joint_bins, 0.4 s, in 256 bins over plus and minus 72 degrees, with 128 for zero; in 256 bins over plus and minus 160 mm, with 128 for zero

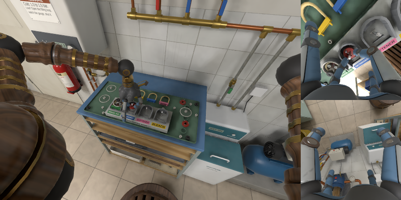R joints 1 96 83 95 -96 -96 -130, 517 -705 259, 0 0 -100, 84 54 0, 195, tips 0 -110 179, 109 0 179, 0 109 179, -109 0 179. L joints 62 100 -108 123 -92 69 -29, 561 301 75, 0 1 -100, 2 -100 -1, 27, tips 0 23 178, 129 0 171, 1 -24 179, -115 0 177. Torso joints 346. Base. Camera 112 25 708, 63 21 -75, 32 -95 0

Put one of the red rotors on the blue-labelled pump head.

128 128 128 128 128 128 128 255 128 128 128 128 128 128 128 128 128 128 128 128 128 127 127 127 127 127 128 16 128 128 128 128 128 128 128 128 128 128 128 128 128 128 128 128
